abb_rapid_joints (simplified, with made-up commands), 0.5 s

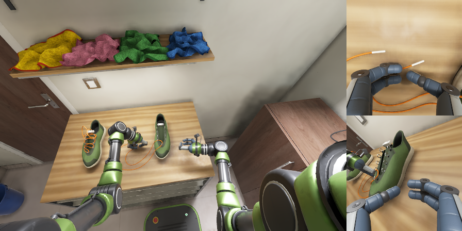R joints 17 -7 85 83 -93 28, 498 -123 961, 63 59 -50, 42 -80 -42, 13, tips 0 -16 129, 12 14 131, -12 14 131. L joints 1 14 72 40 -91 83, 544 156 891, 0 0 -100, -8 -100 0, 8, tips 0 13 129, 12 -12 130, -12 -12 130. Torso joints 788. Base. Camera 107 -11 1785, 59 -9 -80, -15 -99 0
T_ROB_R: MoveAbsJ [16.6,-7.1,84.8,82.8,-92.6,27.5], v10, fine, tool0;
T_ROB_R: g_MoveTo 13.2;
T_ROB_R: Set_thumb [0.0,-15.9,129.5];
T_ROB_R: Set_index [11.5,14.2,130.7];
T_ROB_R: Set_middle [-11.5,14.5,130.9];
T_ROB_L: MoveAbsJ [0.6,14.2,72.1,39.6,-90.5,83.3], v10, fine, tool0;
T_ROB_L: g_MoveTo 7.6;
T_ROB_L: Set_thumb [0.0,12.6,128.9];
T_ROB_L: Set_index [11.5,-12.2,130.4];
T_ROB_L: Set_middle [-11.5,-11.9,130.5];
Set_torso [787.7];
Set_base [0.0,0.0,0.0];

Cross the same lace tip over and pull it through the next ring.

T_ROB_R: MoveAbsJ [16.6,-7.0,84.7,82.9,-92.6,27.6], v10, fine, tool0;
T_ROB_R: g_MoveTo 12.7;
T_ROB_R: Set_thumb [0.0,-16.0,129.4];
T_ROB_R: Set_index [11.5,14.3,130.6];
T_ROB_R: Set_middle [-11.5,14.6,130.8];
T_ROB_L: MoveAbsJ [0.5,14.8,68.7,39.7,-88.2,81.8], v30, fine, tool0;
T_ROB_L: Set_thumb [0.0,13.1,130.1];
T_ROB_L: Set_index [11.5,-12.1,130.5];
T_ROB_L: Set_middle [-11.5,-11.2,129.8];
Set_base [-0.2,0.0,0.0];
